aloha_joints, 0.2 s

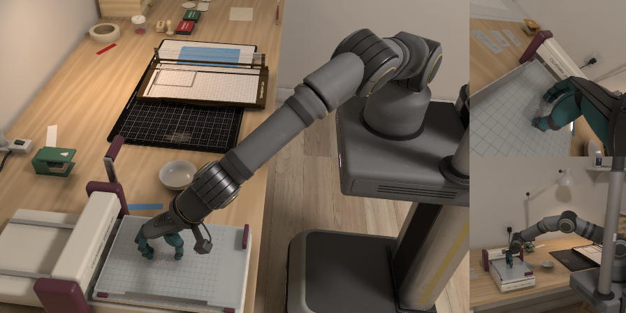R joints -59 60 -21 65 -17 32 65, 521 393 84, 0 2 -100, 100 0 0, 41, tips 12 11 105, 18 63 105, 4 65 105. Torso joints 536. Camera 326 838 770, 9 -73 -68, -99 -13 0
[-1.026, 1.053, -0.372, 1.139, -0.300, 0.564, 1.134, 0.50, 0.012, 0.011, 0.105, 0.018, 0.063, 0.105, 0.004, 0.065, 0.105, 0.536]

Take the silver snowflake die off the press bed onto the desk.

[-1.028, 1.035, -0.373, 1.149, -0.302, 0.576, 1.129, 0.32, 0.013, 0.015, 0.105, 0.017, 0.063, 0.105, 0.004, 0.065, 0.105, 0.535]
